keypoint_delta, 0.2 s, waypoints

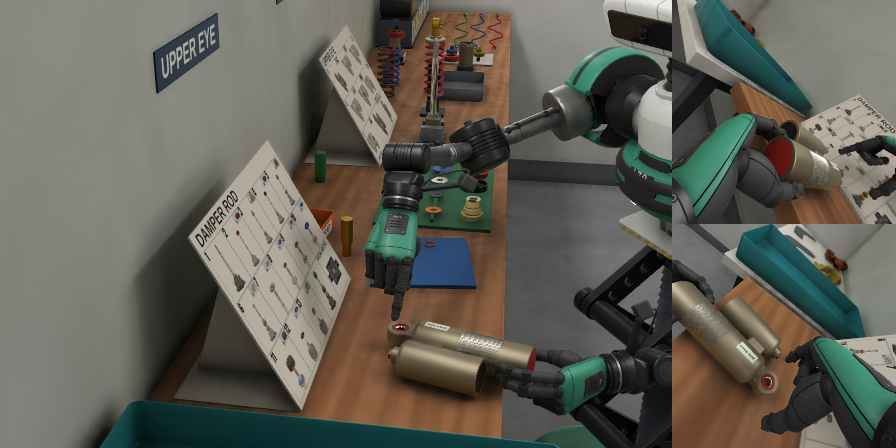R 101 681 1272, -1 100 1, -23 0 -97, 55, tips 15 0 125, 15 97 126, 7 43 74, -10 41 66, -21 39 59. L 264 743 1171, -89 4 45, 45 0 90, 48, tips 16 -12 125, 24 -76 125, 8 -74 125, -10 -43 56, -22 -42 51. Base. Camera 767, 0 40 92, 100 0 0

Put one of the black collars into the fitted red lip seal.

R508503592495499476506499527t500520500i500482499m500499499r500500499l500500500 L501500500493501488506501514t504456487i497523494m499518495r500500500l501501501 B500500500
